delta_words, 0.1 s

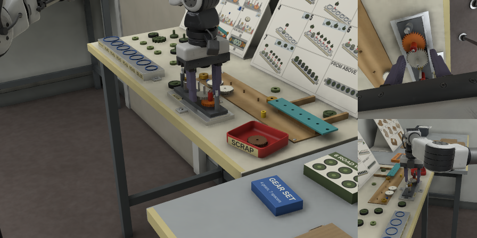R 33 462 1099, 0 100 -1, -90 0 -44, 50. Camera 508, -2 43 90, 100 6 0

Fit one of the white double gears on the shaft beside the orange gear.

R right 0 tipaway 0
